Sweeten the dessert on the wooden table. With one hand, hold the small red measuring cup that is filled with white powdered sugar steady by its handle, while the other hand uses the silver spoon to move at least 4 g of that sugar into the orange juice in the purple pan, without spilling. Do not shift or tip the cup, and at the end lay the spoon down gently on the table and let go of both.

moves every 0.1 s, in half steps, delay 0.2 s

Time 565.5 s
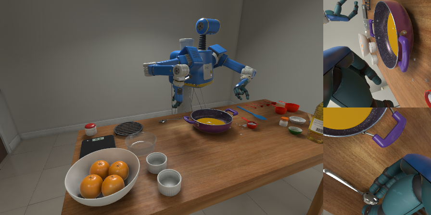C522 R515594507469570564512570430024t515528624i521566626m505566625e475547557 L629590512515562423598503521020t515478624i515429626m506457574e686569624

done
